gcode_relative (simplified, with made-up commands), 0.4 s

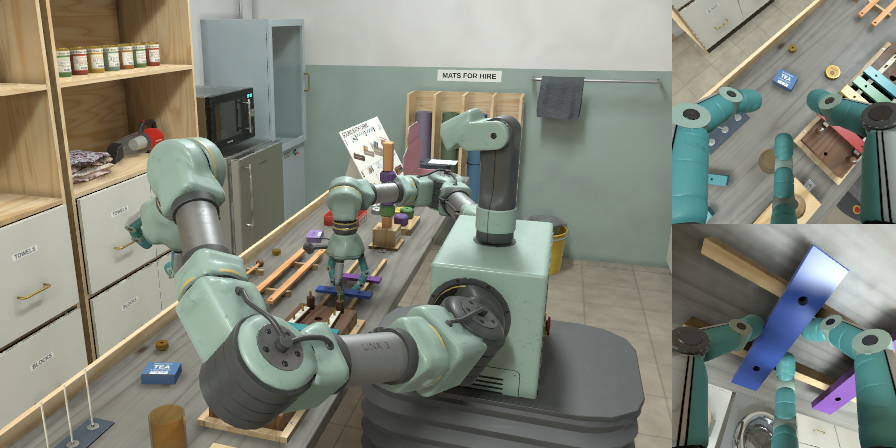R 403 -352 24, 0 0 -100, 1 -100 0, 33, tips 0 -27 146, 20 13 145, -19 13 146. L 492 249 326, 53 -53 -67, -38 -85 37, 43, tips 0 30 147, 26 -15 146, -25 -15 147. Base. Camera -67 1060 665, 31 -90 -30, -94 -33 -1

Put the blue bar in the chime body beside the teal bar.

T1 G91 G1 X-0.8 Y11.7 Z59.5 A0.0 B0.0 C0.0 S18.4
T1 M100 (thumb) 0.0 1.5 -0.1
T1 M100 (index) 1.0 -1.1 0.0
T1 M100 (middle) -0.6 -1.5 0.1
T2 G91 G1 X0.2 Y-0.4 Z0.0 A0.0 B0.0 C0.0 S43.8
